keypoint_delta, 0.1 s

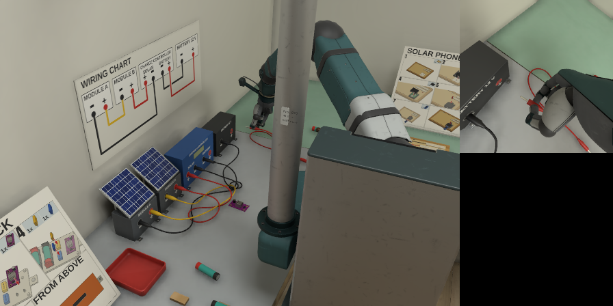R 86 739 1286, -37 87 -32, 37 45 81, 0, tips 18 34 106, 19 53 108, 6 44 63. Base. Camera 811, 0 54 84, 100 0 0

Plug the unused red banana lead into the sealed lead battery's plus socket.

R498531499480496516487500522t502516490i503483487m500500500 B500500500
